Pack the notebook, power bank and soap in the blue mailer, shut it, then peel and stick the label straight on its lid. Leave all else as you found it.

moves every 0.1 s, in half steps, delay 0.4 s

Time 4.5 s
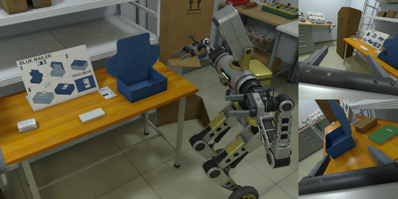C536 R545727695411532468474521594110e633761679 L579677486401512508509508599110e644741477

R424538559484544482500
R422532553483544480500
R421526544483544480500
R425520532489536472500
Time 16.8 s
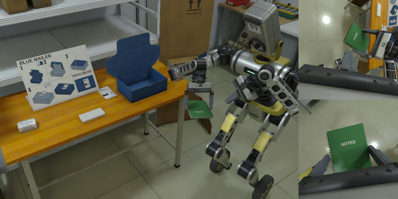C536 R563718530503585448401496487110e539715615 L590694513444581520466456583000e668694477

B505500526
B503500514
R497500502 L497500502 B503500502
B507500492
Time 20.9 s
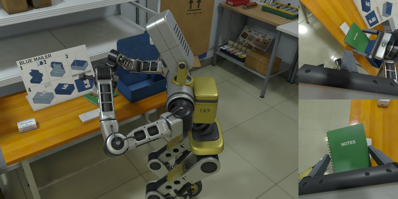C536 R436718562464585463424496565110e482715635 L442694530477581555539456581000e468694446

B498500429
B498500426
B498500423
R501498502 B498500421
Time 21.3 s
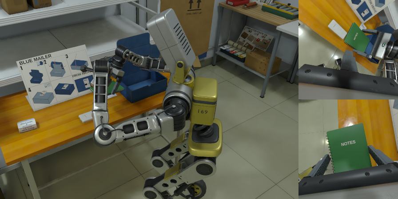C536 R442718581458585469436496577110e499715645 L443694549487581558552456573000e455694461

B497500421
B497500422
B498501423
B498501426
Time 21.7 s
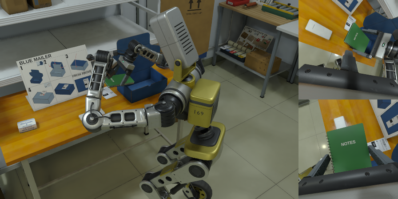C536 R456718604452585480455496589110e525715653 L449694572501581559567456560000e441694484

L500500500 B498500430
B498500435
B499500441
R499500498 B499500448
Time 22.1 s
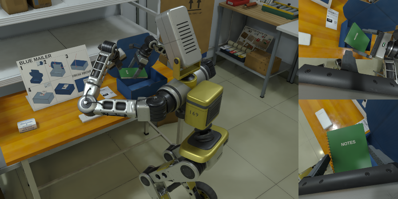C536 R476718624448585492478496597110e555715655 L461694595515581557580456542000e432694511

R499500498 B499500456
R499498498 B499500464
L499500498 B499500473
B499500482
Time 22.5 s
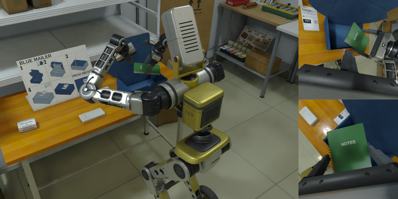C536 R496718637448585502498496600110e580715651 L476694612526581553586456525000e430694535

R499500498 L499500498 B500500491
R497500499
L497500499
hold
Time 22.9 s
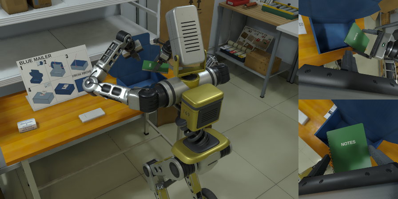C536 R508718642448585508510496599110e593715647 L485694619532581550589456515000e431694549

hold
hold
R483512504501480497500 L500520512
R467524507500460493500 L499544524
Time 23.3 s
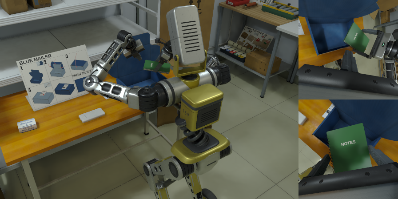C536 R509718643449585509511496599110e594715646 L486694620533581549589456513000e431694550

R460530512499454491500 L496566538
R460530512498452494500 L496578545
R460530512498452494500 L497582547500498500500
R460530512500452493500 L498576544
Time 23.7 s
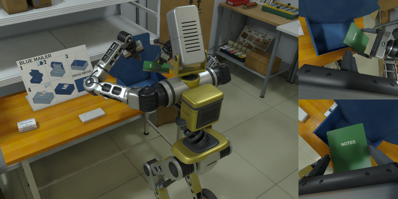C536 R507720643449586504501496600110e594715646 L486697622533581549589456513000e431695550

R463526509502454492500 L496560534
R470522510500460493500 L498542523
R484512505501478497500 L500520512
hold
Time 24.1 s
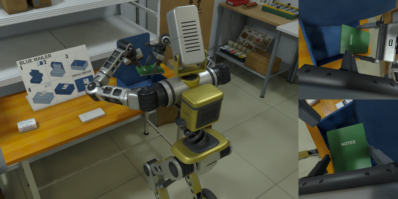C536 R498727646457589485464498593110e585714646 L485714632532581549589456514000e433704552

R500498500500500500500 L500498500
hold
hold
R500524500 L508528512502498499500
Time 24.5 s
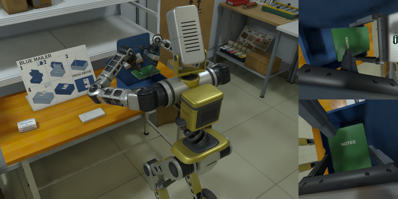C536 R492731647465591476444500583110e575712645 L485722636532581549589456514000e435708553

R499548498501500502500 L516560525
R500566500 L523584535
R500572500 L527588538
R500574500 L522586531
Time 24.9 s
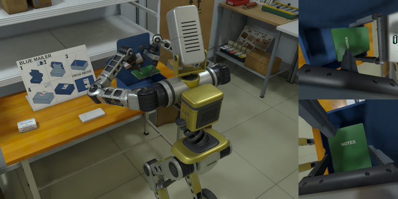C536 R492732647465591476444500583110e575712645 L485722636532581550589456514000e435708553

R500568500 L514578522
R502552499 L507558510
R502536499 L502538503
R500526500e497516492 L500528500
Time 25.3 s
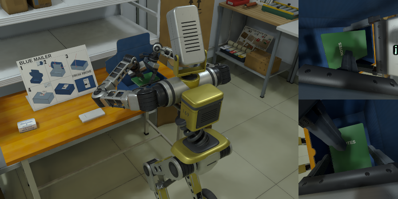C536 R492747647465590476444500583110e578718643 L490740644532580550588455514000e439716556

R500522500500498500510 L500524500
R500512500 L500524500
L500524500
L500518500
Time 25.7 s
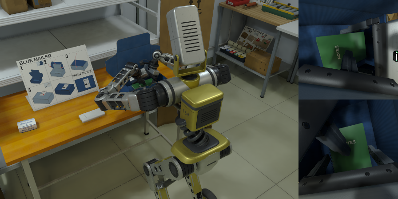C536 R492758647465591476444500583110e580724641 L492752646532580550588455514000e442722556

L500512500
R500492500 L499514498
R502482499
R507466503
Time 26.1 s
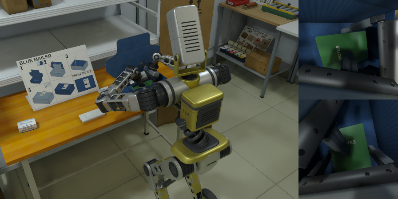C536 R492760647465590476443500582110e579725640 L492757646533580550588455514000e442724555

R512458507500500500500
R508476509
R502494503
hold
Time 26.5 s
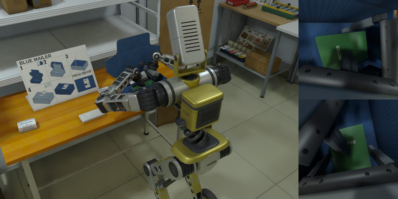C536 R492758647465591476443499582110e579725641 L492757646533580551588455514000e442725554

hold
hold
hold
hold
R498502501
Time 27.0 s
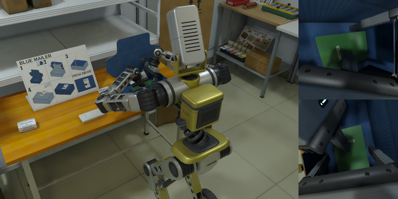C536 R494753648465591476443499582110e580722642 L492757646533580551588455514000e442725554

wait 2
R498500501
hold
R502484503 L497498499
R506458506 L497470499
R510430508 L496428498
R513412509 L496394493
R519416511500506500500 L484390479501504502510
R529436515498514501500 L470402465503510505500
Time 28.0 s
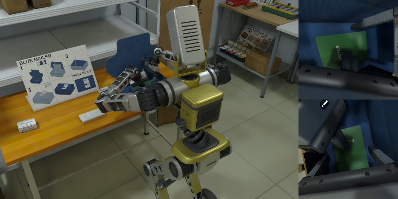C536 R494750649465591476443500582110e580722642 L491756646532580550588455514000e442725555

R539462520500526504500 L449432447507520507525
R551486524500540507500 L428470432511530510500
R559502529501548509500 L414496422515536512525
R562506529501550509500e583526489 L411504417516540514500
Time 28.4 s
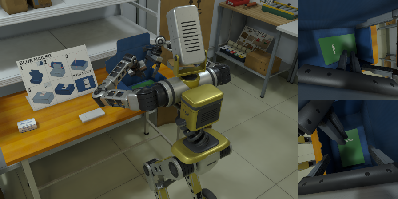C536 R497735650464591477445499583110e580714645 L490737644532580550589456513010e439716556

R563508528499550510500 L413506416515540516526
R564508530499550510500 L411508417515540516500
R564508530500550507500 L411512417511538514505
R563510528500550507500 L411518417510536512500
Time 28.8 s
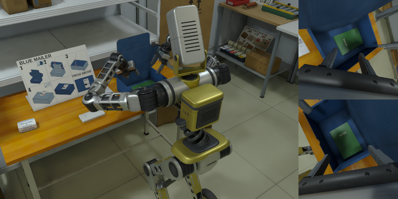C536 R509730657454588491475496597110e594715646 L473728627537578550592464487060e430712540

R563512528501550509500 L412524419510536512500
R563512528501550509500 L412528419509536513500
R563512528500552507500 L411528422509536513500
R565512527500552507500 L411530422509534513500
